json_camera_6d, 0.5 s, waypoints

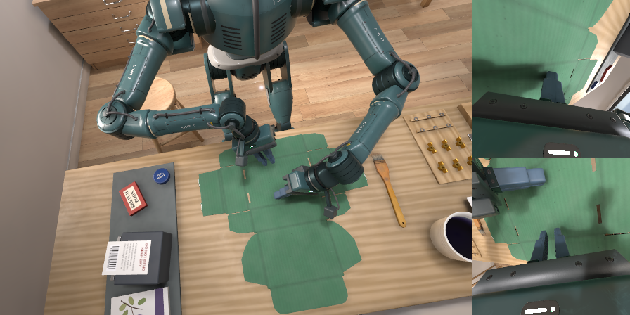R 94 8 689, 49 53 69, -87 29 39, 14. L 123 108 668, -57 41 71, -81 -14 -57, 0. Base. Camera 680, -9 -39 -91
{"right": {"position": [0.094, 0.008, 0.689], "rotation": [-0.005, 0.797, -0.604, -0.871, 0.294, 0.395], "gripper": 0.014}, "left": {"position": [0.123, 0.108, 0.668], "rotation": [0.139, 0.901, -0.412, -0.807, -0.138, -0.575], "gripper": 0.000}, "base": [0.000, 0.000, 0.000]}

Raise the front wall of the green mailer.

{"right": {"position": [0.105, -0.054, 0.714], "rotation": [0.069, 0.914, -0.400, -0.971, 0.154, 0.184], "gripper": 0.042}, "left": {"position": [0.127, 0.114, 0.688], "rotation": [0.140, 0.908, -0.395, -0.824, -0.115, -0.555], "gripper": 0.000}, "base": [0.000, 0.000, 0.000]}
